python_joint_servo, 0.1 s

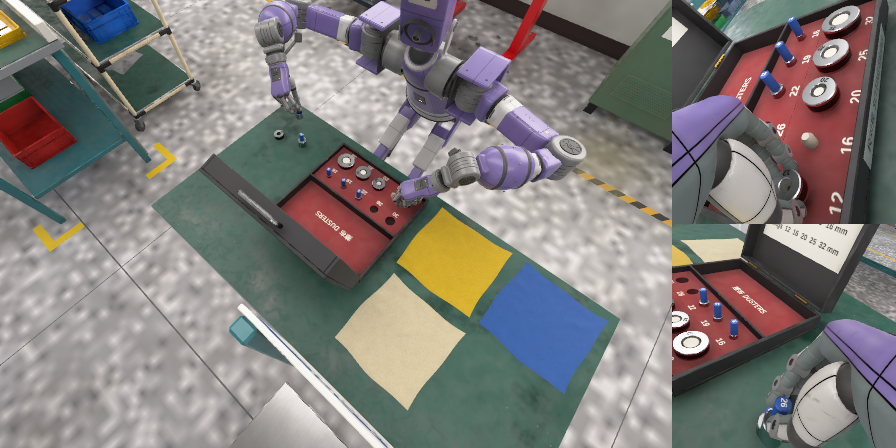R joints 128 82 -72 116 116 -69 10, 445 -238 142, -20 32 -93, 85 53 0, 6, tips 15 35 124, 24 56 126, 6 57 125, -10 43 56. L joints 119 82 -76 125 98 -60 -8, 450 235 50, 0 0 -100, -64 77 0, 23, tips 16 -28 124, 24 -65 126, 6 -65 125, -10 -43 55. Torso joints 265. Base. Camera 981 406 919, -33 -30 -89, -66 75 -1
right.servo_j([2.233, 1.439, -1.251, 2.019, 2.023, -1.206, 0.173])
right.gripper.move(0.006)
right.move_thumb(0.015, 0.035, 0.124)
right.move_index(0.024, 0.056, 0.126)
right.move_middle(0.006, 0.057, 0.125)
right.move_ring(-0.010, 0.043, 0.056)
left.servo_j([2.079, 1.429, -1.322, 2.177, 1.716, -1.048, -0.146])
left.gripper.move(0.023)
left.move_thumb(0.016, -0.028, 0.124)
left.move_index(0.024, -0.065, 0.126)
left.move_middle(0.006, -0.065, 0.125)
left.move_ring(-0.010, -0.043, 0.055)
torso.move(0.265)
base.move(0.000, 0.000, 0.000)

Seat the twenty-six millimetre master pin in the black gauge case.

right.servo_j([2.234, 1.439, -1.250, 2.020, 2.023, -1.207, 0.174])
right.gripper.move(0.000)
right.move_thumb(0.018, 0.051, 0.119)
right.move_index(0.022, 0.046, 0.122)
right.move_middle(0.006, 0.050, 0.122)
left.servo_j([2.069, 1.433, -1.326, 2.179, 1.710, -1.038, -0.151])
left.gripper.move(0.008)
left.move_thumb(0.018, -0.044, 0.119)
left.move_index(0.022, -0.055, 0.122)
left.move_middle(0.006, -0.059, 0.123)
